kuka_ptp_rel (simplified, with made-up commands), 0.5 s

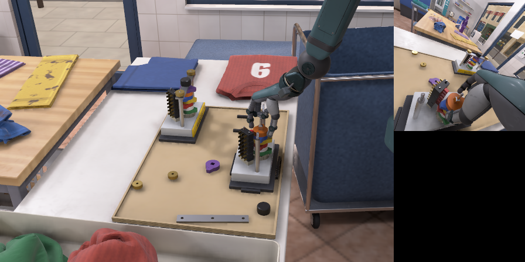R joints 62 21 140 -20 19, 282 -370 135, 19 5 -98, 22 -98 0, 31, tips 16 14 125, 15 79 126, 6 43 71. Torso joints 695. Base. Camera 932 547 805, -38 -77 -52, -88 48 -5

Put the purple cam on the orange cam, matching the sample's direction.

PTP_REL {A1 -0.45, A2 -3.17, A3 -7.13, A4 17.10, A5 11.57}
GRIP(31.4)
SET_middle({middle_x 0.0, middle_y 0.2, middle_z 1.5})
